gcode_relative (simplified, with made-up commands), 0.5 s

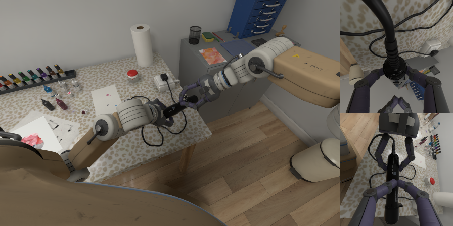R 440 121 184, -20 68 -70, 51 69 52, 0, tips 0 -6 146, 0 8 146. L 403 172 131, 67 -10 -73, 52 77 37, 34, tips 0 24 145, 0 -26 146. Camera 91 30 596, 55 23 -81, 39 -92 0

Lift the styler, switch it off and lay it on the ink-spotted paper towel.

T1 G91 G1 X-1.8 Y13.2 Z-17.8
T2 G91 G1 X0.0 Y0.0 Z0.0 A0.0 B0.0 C0.0 S19.4
